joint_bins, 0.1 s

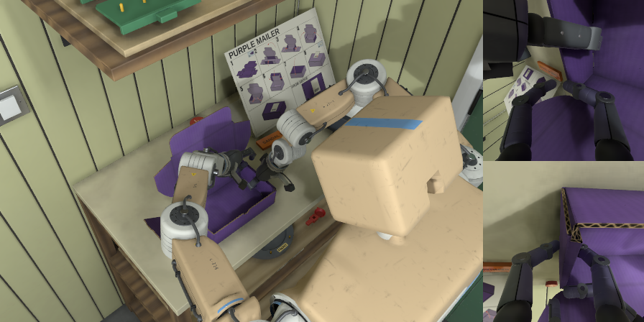R joints 101 17 -117 100 -57 -18 81, 478 -144 26, 41 7 -91, -1 100 7, 5, tips 0 -12 144, 0 9 144. L joints 86 -7 -101 45 -30 21 57, 522 -142 86, 16 -75 -64, 20 66 -73, 9, tips 0 7 140, 0 -19 146. Torso joints 484. Base. Camera -123 451 1053, 50 -45 -74, -67 -75 0

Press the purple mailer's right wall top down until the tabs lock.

128 128 128 128 128 128 128 0 128 128 128 128 128 128 128 128 128 128 128 128 128 74 128 130 128 128 128 128 128 128 128 128
